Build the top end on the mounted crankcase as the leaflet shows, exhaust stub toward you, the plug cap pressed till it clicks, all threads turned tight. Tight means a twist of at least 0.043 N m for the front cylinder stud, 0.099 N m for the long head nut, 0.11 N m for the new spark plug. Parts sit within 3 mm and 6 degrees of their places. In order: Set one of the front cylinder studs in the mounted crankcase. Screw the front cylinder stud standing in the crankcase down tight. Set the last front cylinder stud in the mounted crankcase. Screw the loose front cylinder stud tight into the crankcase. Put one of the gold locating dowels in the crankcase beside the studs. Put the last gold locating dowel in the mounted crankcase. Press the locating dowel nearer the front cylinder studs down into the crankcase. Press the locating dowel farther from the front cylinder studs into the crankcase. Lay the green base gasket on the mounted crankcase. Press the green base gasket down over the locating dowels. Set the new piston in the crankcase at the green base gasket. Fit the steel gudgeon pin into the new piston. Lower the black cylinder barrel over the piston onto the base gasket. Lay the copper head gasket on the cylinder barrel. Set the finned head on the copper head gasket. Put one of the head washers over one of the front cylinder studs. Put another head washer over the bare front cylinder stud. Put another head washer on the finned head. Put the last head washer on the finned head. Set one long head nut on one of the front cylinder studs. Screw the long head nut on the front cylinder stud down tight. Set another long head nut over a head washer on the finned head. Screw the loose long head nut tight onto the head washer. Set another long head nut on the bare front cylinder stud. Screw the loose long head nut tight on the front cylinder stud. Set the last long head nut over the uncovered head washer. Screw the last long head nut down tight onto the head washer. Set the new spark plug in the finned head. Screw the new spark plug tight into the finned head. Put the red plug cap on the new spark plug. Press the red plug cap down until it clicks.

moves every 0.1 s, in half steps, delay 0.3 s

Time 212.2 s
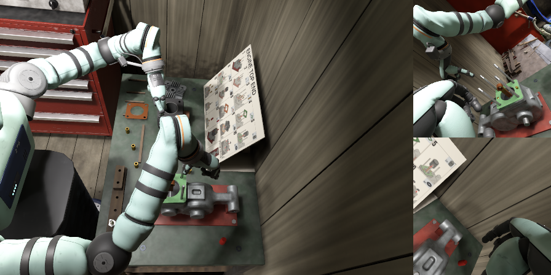C558 R520685334484598491598514486049t513497605i513582605m506537562e470667281 L487677383509598481461521590016t514481591i514441591m505463562e437687450

R496558489501506503500
R497534486
R498520484
R497514488
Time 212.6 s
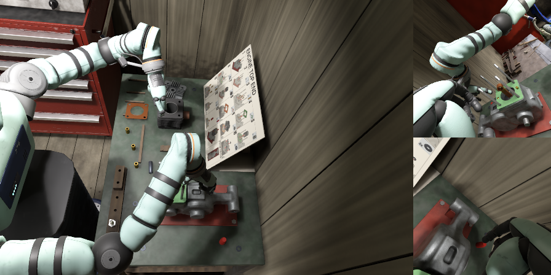C558 R520707334476597494594522473049t513497605i513582605m506537562e469678280 L488677383509598481461521590016t514481591i514441591m505463562e437687450

R496510494
R497510497
R497512497
R497506497
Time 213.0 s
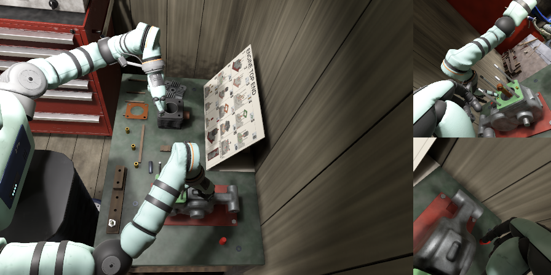C558 R520712331475597495594522473050t513497605i513582605m506537562e469680278 L487677383509598481461521590016t514481591i514441591m505463562e437687450

R496500498
R496490498
R498478499
R498468506
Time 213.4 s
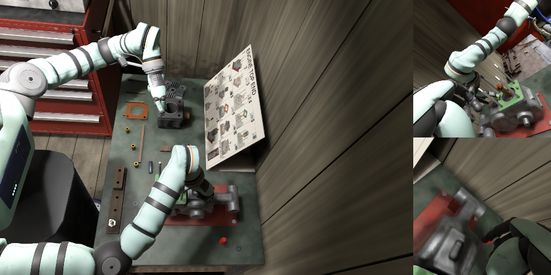C558 R521714331475597495594523473050t512497605i513582605m506537562e469682278 L487677383508598481461521590016t514481591i514441591m505463562e437687450

R495466515
R495472515
hold
hold
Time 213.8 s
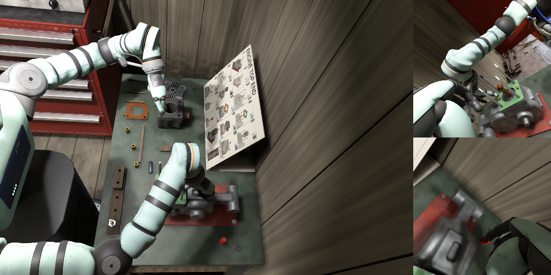C558 R521710332475597495594523473050t512497605i513582605m506537562e469678280 L488677383508598481461521590016t514481591i514441591m505463562e437687450

hold
hold
R496496498
hold
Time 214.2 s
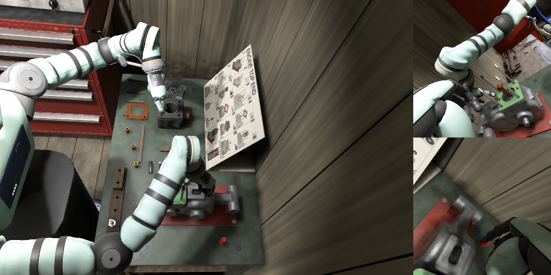C558 R520707334475597495594522473050t512497605i513582605m506537562e469677281 L487677383509598481461521590016t514481591i514441591m505463562e437687450

hold
hold
hold
R496496494
L497496497
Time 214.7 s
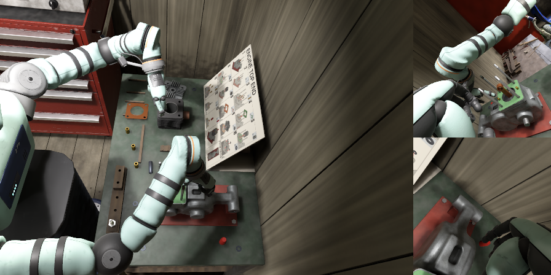C558 R520707334475597495594522473050t512497605i513582605m506537562e469677281 L487677383509598481461521590016t514481591i514441591m505463562e437687450

hold
hold
hold
Lt501502503i499497505m500500504
Lt501509510i500488512m499497519
